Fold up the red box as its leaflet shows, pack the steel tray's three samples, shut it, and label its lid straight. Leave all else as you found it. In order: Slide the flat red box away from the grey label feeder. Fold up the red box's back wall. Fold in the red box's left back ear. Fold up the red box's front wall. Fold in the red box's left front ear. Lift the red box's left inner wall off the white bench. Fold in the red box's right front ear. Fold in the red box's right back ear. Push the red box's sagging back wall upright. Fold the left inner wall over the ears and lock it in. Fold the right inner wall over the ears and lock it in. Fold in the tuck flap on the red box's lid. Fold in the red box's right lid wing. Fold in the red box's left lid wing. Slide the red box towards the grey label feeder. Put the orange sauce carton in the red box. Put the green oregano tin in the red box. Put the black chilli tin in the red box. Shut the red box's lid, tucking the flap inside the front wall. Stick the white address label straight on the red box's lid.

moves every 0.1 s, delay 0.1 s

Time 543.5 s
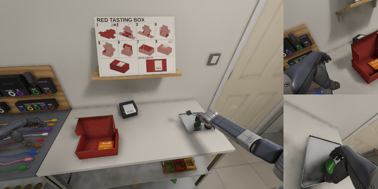C535 R596659383501600503539496592063t515508624i521586625m504586625r487587622l473587610e611590285 L378615332533592521506520402080t515500625i521406625m504406625r487406622l473406607e392617240 E493536

Rt500504500i500495500m500496500r500496500l500499499
Rt500512500i500487500m500488500r500489500l500489500
Rm500488500r500488500l500488500
Rt500502500i499500500m499500500r500494499l500494500
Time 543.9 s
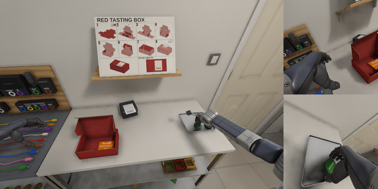C535 R596659383501600503539497592051t515513624i521578625m504579625r487580622l473582609e611590285 L378615332534592521506520402080t515500625i521406625m504406625r487406622l473406607e392617240 E493536

Rt500505500i499499500m500501500r500495499l500495500
Rt501509499i500497500m500499499
R501497499t501514498i500492499m500495499
R502480500t501513498m500495499r500498500l500498500
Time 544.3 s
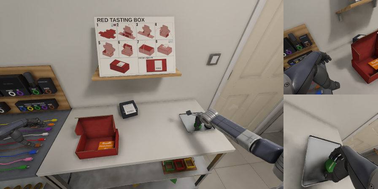C535 R596659383501600503539497592044t515518624i521575625m504578625r487573621l473575609e611589285 L378615332534592521506520402080t515500625i521406625m504406625r487406622l473406607e392617240 E493536

R499463499t500512498i500493499m500494499r500497500l500497500
R483463492m500493499e507482498
R465473484e503487502
R454481480e499494505
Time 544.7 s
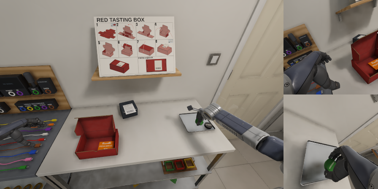C536 R591646381501600504539496592042t515519624i521574625m503578625r487571621l473573609e614583284 L378615332533592521506520402080t515500625i521406625m504406625r487406622l473406607e392617240 E493536

R450485479e496498508
R449487479e493499512
R449488478e490500516
R449490478499498500500e488501518
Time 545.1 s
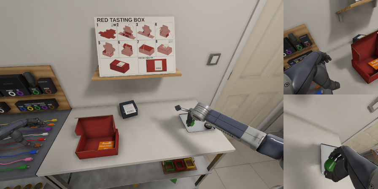C536 R569640372502600504539496592042t515519624i521574625m503577625r487571621l473572609e611583288 L378615332533592521506520402080t515500625i521406625m504406625r487406622l473406607e392617240 E493536

R448493478499495500500e486500520
R448496478500493500500e484502520
R448498478500493501500e481504521
R448499478499493501500e477505523
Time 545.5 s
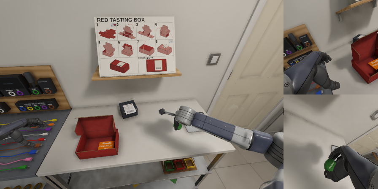C536 R546637362501600504532496595042t515519624i521574625m503577625r487571621l473572609e604583297 L378615332533592521506520402080t515500625i521406625m504406625r487406622l473406607e392617240 E493536

R448500477499492500500e474505524
R448500477500492500500e471505524
R448500478500493500500e468506524
R449499478499493500500e463504524
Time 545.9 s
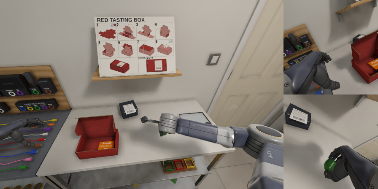C536 R522637352501600504521496598042t515519624i521574625m503577625r487571621l473572609e591586308 L378615332533592521506520402080t515500625i521406625m504406625r487406622l473406607e392617240 E493536

R449499478499492501500e461504521
R448500478500492501500e458504519
R448500478500493500500e454505517
R449499477499493500500e453503514
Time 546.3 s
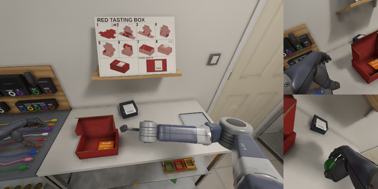C536 R499637343500600503510497600042t515519624i521574625m503577625r487571621l473572609e572588316 L378615332533592521506520402080t515500625i521406625m504406625r487406622l473406607e392617240 E493536

R449499477499492501500e454500511
R449500479500492501500e452500507
R448500481500493500500e450500504
R447500486500495500500e449500500
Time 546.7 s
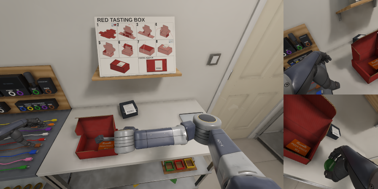C536 R472637332500600502497498600042t515519624i521574625m503577625r487571621l473572609e550588320 L378615332533592521506520402080t515500625i521406625m504406625r487406622l473406607e393617240 E493536

R446500491500496501500e449498496
R445500493500496501500e450495493
R445500494500496501500e450495489
R447501503501496501500e453495486
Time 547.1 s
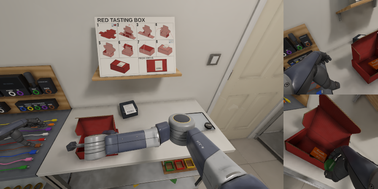C536 R448638329500600501491499600042t515519624i521574625m503577625r487571621l473572609e528586316 L378615332534592521506520402080t515500625i521406625m504406625r487406622l473406607e393617240 E493536

R451502514e457493484
R458504527500499501500e462491484
R465504535
R480502525
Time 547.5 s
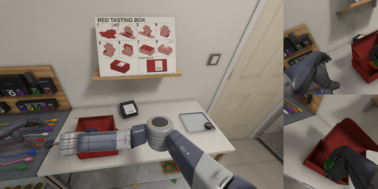C536 R428640339500600501489499599042t515519624i521574625m503577625r487571621l473572609e510582309 L378615332534592521506520402080t515500625i521406625m504406625r487406622l473406607e393617240 E493536

R495500510
hold
hold
hold
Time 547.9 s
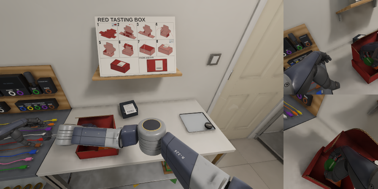C536 R426640342500600501488499599042t515519624i521574625m503577625r487571621l473572609e509582308 L378615332533592521506520402080t515500625i521406625m504406625r487406622l473406607e393617240 E493536

R501499500501500500500t499512498i499494499m502494499r501499500
R501507500
R501524500
R501535501
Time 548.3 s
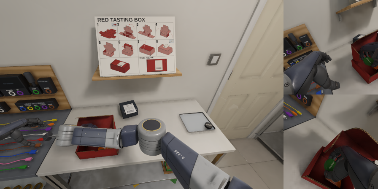C536 R426643342500600502488498599042t515519624i521574625m505577625r488571621l473572609e508585307 L378615332534592521506520402080t515500625i521406625m504406625r487406622l473406607e393617240 E493536

R502535500
R502529499
R501521499
R501512499
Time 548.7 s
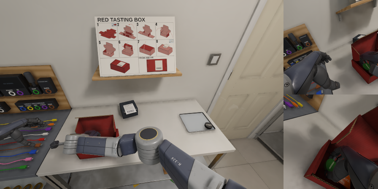C536 R426659343500600502488498599042t515519624i521574625m505578625r488571621l473572609e506591303 L378615332534592521506520402080t515500625i521406625m504406625r487406622l473406607e393617240 E493536

hold
hold
hold
Rt500507499i499497499m500497499r500499500
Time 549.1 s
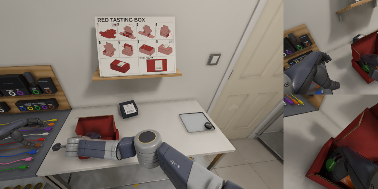C536 R426660343500600503488497599042t514518624i521574625m505578625r488571621l473572609e506591303 L378615332534592521506520402080t515500625i521406625m504406625r487406622l473406607e393617240 E493536

Rt500501500i500499500m500499500r500499500
Rt500499500i500501500m500501500r500502500l500502500
Rt500498500i500503500m500503500r500503500l500503500
Rt500496500i500504500m500504500r500505500l500505500
Rt500493500i500507500m500506500r500509500l500509500
Rm500504500r500509500
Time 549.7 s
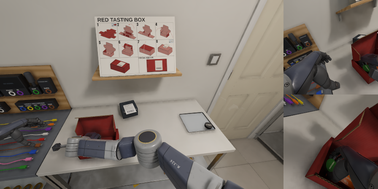C536 R426660342500600502488498599049t514515624i521578625m505581625r488576622l473578609e506591303 L378615332534592521506520402080t515500625i521406625m504406625r487406622l473406607e393617240 E493536

Rt501493500m499504500l500506500
Rt501495500l500503500
Rt501496500l500502500
hold
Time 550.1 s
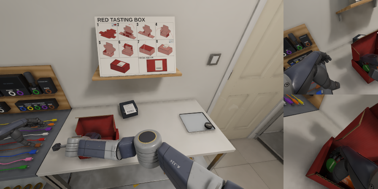C536 R426660342500600502488498599058t515510624i521582625m504584626r488583622l473584609e506591303 L378615332534592521506520402080t515500625i521406625m504406625r487406622l473406607e393617240 E493536

hold
R501493500t500499500
R501479500e501489506
R501464499t500502500m500498499e503482510
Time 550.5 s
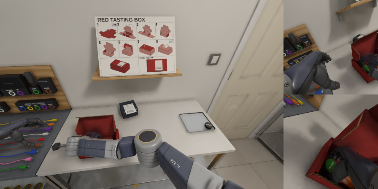C536 R426656343500600502489498599060t515509624i521582625m504585625r488583622l473585609e507589304 L378615332534592521506520402080t515500625i521406625m504406625r487406622l473406607e393617240 E493536

R503453497t500505500i500498500m500499500e506480512
R511456488t500510500i500496500m500498500e514485515
R525474473t500501500i500501500e524495517
R537489465i500502500e532504517
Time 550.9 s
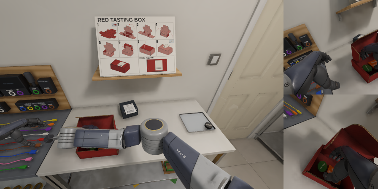C536 R431639337499600503488497599051t515515624i521580625m504583625r488583622l473585609e514583311 L378615332534592521506520402080t515500625i521406625m504406625r487406622l473406607e393617240 E493536

R546494472e539506517
R552497484e544507516
R556498496e550506514
R558500503e553506510
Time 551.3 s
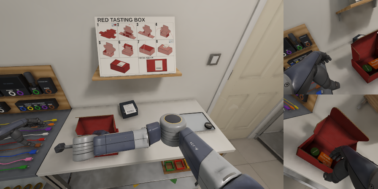C536 R452637330499600503488497599056t515512624i521582625m504583625r488583622l473585609e534586318 L378615332534592521506520402080t515500625i521406625m504406625r487406622l473406607e393617240 E493536

R558501505499500499500e555505506
R558500506e556503502
R556500510e558501498
R555502514e557499493
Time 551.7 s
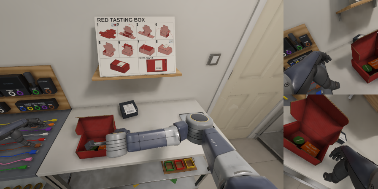C536 R478637334499600502488498599056t515512624i521582625m504583625r488583622l473585609e559587319 L378615332534592521506520402080t515500625i521406625m504406625r487406622l473406607e393617240 E493536

R554503516e557498488
R554502517e556497483
R554502517e554496478
R555502517e552493474
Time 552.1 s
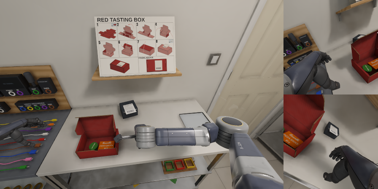C536 R501639341500600502488498599056t515512624i521582625m504583625r488583622l473585609e584586312 L378615332534592521506520402080t515500625i521406625m504406625r487406622l473406607e392617240 E493536

R555502517e549492470
R554502517e544492468
R554502516501500500500e539491466
R554503516e535490465
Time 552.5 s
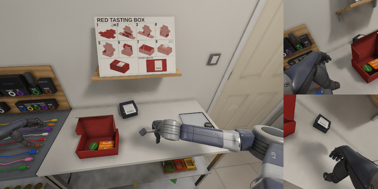C536 R528640350500600503488497599056t515512624i521582625m504583625r488583622l473585609e604582298 L378615332534592521506520402080t515500625i521406625m504406625r487406622l473406607e392617240 E493536

R554502517e529488467
R554502517e524488469
R554502517e520488471
R554502517e516489474
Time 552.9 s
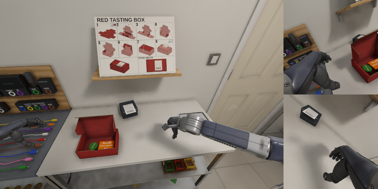C536 R552641358500600503488497599056t515512624i521582625m504583625r488583622l473585609e616577283 L378615332534592521506520402080t515500625i521406625m504406625r487406622l473406607e392617240 E493536

R554502517e512488479
R554502517e509486484
R554502517
R554502517
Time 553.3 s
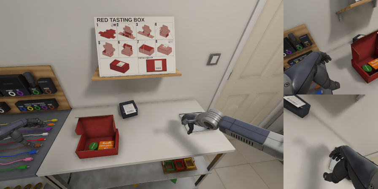C536 R573642366499600503488497599056t515512624i521582625m504583625r488583622l473585609e620572275 L378615332533592521506520402080t515500625i521406625m504406625r487406622l473406607e392617240 E493536

R553502516
R553502516e501502497
R553502517501499500500e499508500
R553502517e497514503
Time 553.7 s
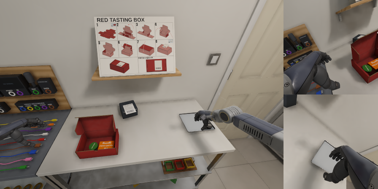C536 R597643374499600503488497599056t515512624i521582625m504583625r488583622l473585609e621573273 L378615332533592521506520402080t515500625i521406625m504406625r487406622l473406607e392617240 E493536

R553502516
R546502514
R526501507
hold
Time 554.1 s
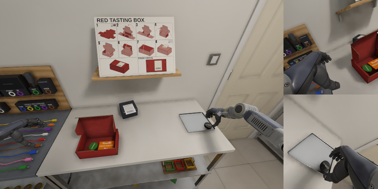C536 R615645379499600503487497599056t515512624i521582625m504583625r488583622l473585609e618580276 L378615332533592521506520402080t515500625i521406625m504406625r487406622l473406607e392617240 E493536

hold
hold
hold
hold
R500499500
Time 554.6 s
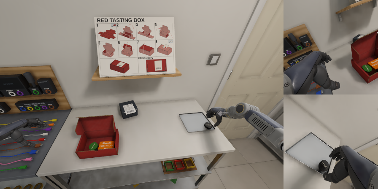C536 R615645380499600503488497599056t515512624i521582625m504583625r488583622l473585609e618580276 L378615332533592521506520402080t515500625i521406625m504406625r487406622l473406607e392617240 E493536

hold
hold
R502514503t500498500i500501500m500501500r500502500l500502500
R504528506t500496500i500504500m500504500r500504500
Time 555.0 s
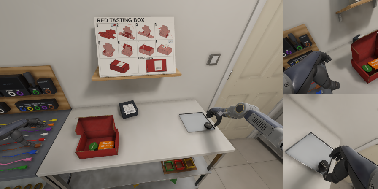C536 R616645380500600504488496599056t515512624i521582625m504583625r488583622l473585609e617581277 L378615332533592521506520402080t515500625i521406625m504406625r487406622l473406607e392617240 E493536

R502531504e491517510
R500525502l500502500e493512507
R499513506e492507510
R498501512
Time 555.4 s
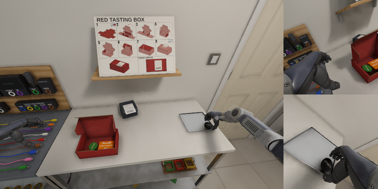C536 R616657382499600503488497599063t515508624i521586625m504586625r488586622l473588609e614587281 L378615332533592521506520402080t515500625i521406625m504406625r487406622l473406607e392617240 E493536

R497497515
R497499514
R499499508
hold
